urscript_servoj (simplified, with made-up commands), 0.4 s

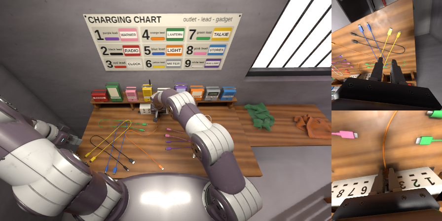R joints -27 58 23 54 -13 32 36, 573 45 862, 26 0 -97, -2 100 -1, 16. L joints 56 8 27 109 28 41 -107, 299 420 1028, 24 -20 -95, 49 87 -6, 24. Torso joints 749. Base. Head 0 52. Camera 15 2 1618, 62 0 -79, 0 -100 0
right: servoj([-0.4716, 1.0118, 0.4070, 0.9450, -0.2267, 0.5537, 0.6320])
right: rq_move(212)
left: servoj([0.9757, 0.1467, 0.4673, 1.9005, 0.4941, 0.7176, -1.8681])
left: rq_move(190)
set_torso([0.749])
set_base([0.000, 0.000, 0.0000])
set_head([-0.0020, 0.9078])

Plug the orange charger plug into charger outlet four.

right: servoj([-0.4648, 1.0444, 0.3837, 0.9068, -0.2310, 0.5642, 0.6265])
right: rq_move(254)
left: servoj([0.9725, 0.1490, 0.4665, 1.8985, 0.4929, 0.7175, -1.8641])
set_base([0.000, 0.000, 0.0001])
